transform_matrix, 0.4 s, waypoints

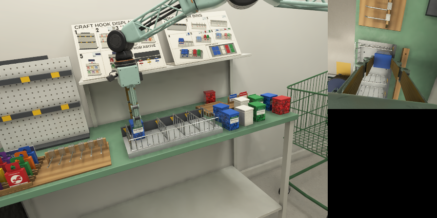R 670 877 115, 0 0 -100, 100 0 0, 65. Base. Camera -180 981 425, 91 -26 -32, -31 -94 -12
matrix: -0.005 1.000 -0.003 0.670 1.000 0.005 -0.001 0.877 -0.001 -0.003 -1.000 0.115; gripper: 0.065
base: 0.000 0.000 0.000

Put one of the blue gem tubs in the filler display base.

matrix: -0.005 1.000 -0.003 0.670 1.000 0.005 -0.002 0.877 -0.002 -0.003 -1.000 0.114; gripper: 0.080
